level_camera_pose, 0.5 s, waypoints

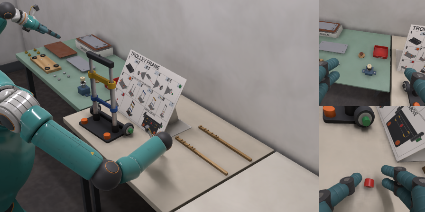R -43 1017 1351, -21 66 72, 84 -26 48, 30, tips 0 -24 146, 12 23 147, -12 23 147. L -512 680 1786, 56 63 54, 70 0 -71, 105, tips 0 62 146, 12 -60 146, -12 -60 146. Base. Camera 1823, 0 52 86, 100 1 0
R489754588479566572584474548030t500500500i500500500m500500500 L372670697556563554570500429105t500500500i500500500m500500500 B500500500

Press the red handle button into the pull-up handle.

R489753588486588546582483555030m500501500 L372670697555563554570500429105t500501500i500501500m500501500
